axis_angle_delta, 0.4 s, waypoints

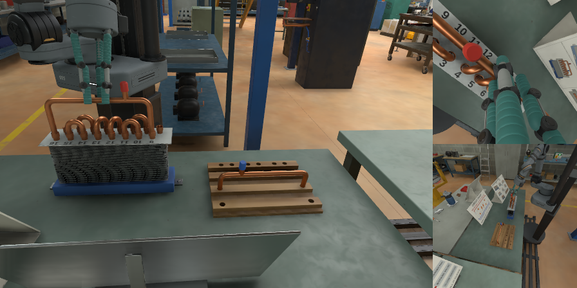R 332 300 254, 32 19 -93, 81 45 37, 27. Base. Camera 773 774 483, -80 -34 -49, -41 91 3

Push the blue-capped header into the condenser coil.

position: -2.0 1.9 6.1; rotation: -0.53 0.84 0.14 0.5; gripper: 3.8
base: 0.0 0.0 0.0
